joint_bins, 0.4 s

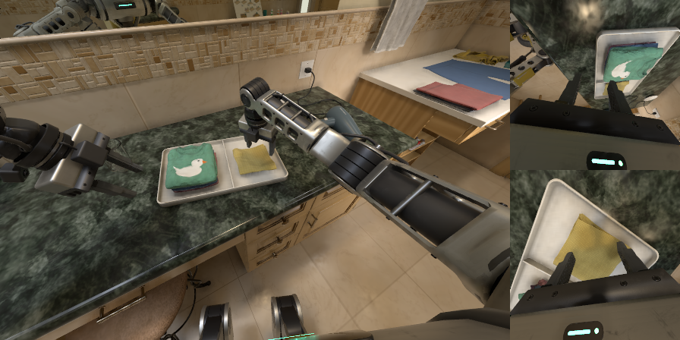R joints 63 3 -51 58 36 -98 -107, 582 -75 60, 16 -10 -98, -57 -82 -1, 77. L joints 35 68 -25 126 -90 84 132, 382 231 167, 21 -41 -89, 97 -3 25, 49. Torso joints 346. Base. Head -6 48. Camera 118 -8 462, 67 -7 -74, -10 -99 0

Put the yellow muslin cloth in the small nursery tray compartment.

128 126 145 115 131 127 161 190 128 128 128 128 128 128 128 114 128 128 128 128 128 128
